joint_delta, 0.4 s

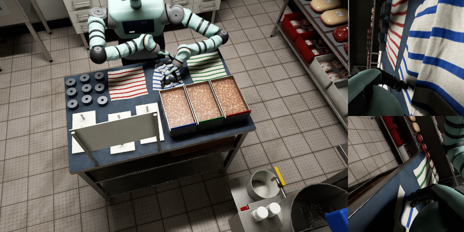R joints 106 25 -83 124 70 -64 50, 318 144 861, 30 5 -95, -13 99 1, 81, tips 13 -19 100, 18 92 103, 3 89 105. L joints 48 71 -34 134 76 -61 -4, 483 157 862, 54 5 -84, -13 99 -3, 81, tips 15 18 101, 17 -81 107, 3 -89 105. Torso joints 148. Base. Camera 1399 66 2075, -50 6 -87, 12 99 0

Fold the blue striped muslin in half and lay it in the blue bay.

R499499499500498499501500t500509503i500497501m500501500 L499497495499495496501500t498493502i504484494m500500500 B500500500
